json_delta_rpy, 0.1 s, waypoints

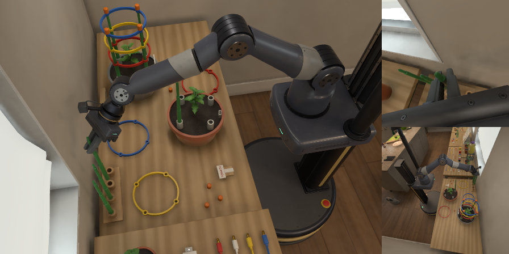R 823 104 312, 61 32 -72, 47 -88 0, 8. Base. Camera 598 684 1213, -9 -55 -83, -98 17 -1

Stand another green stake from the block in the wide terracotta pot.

{"arm": {"position": {"x": -0.1, "y": 0.8, "z": 6.4}, "rotation": {"roll": 0.1, "pitch": -0.1, "yaw": 0.0}, "grip": 0.00}, "base": {"forward": 0.4, "left": -0.1, "turn_left": 0.0}}
